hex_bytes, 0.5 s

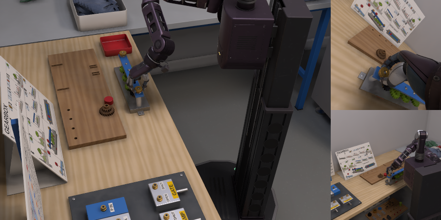R -75 1030 1332, 0 100 0, -99 0 -17, 21, tips 8 22 104, 21 55 105, 6 57 105, -8 34 48, -18 35 43. Base. Camera 1131, 2 65 76, 100 -3 0

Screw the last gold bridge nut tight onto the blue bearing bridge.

7FB80280A8047E6977EB780F7FD801800800800800800800800800800800800800800800800
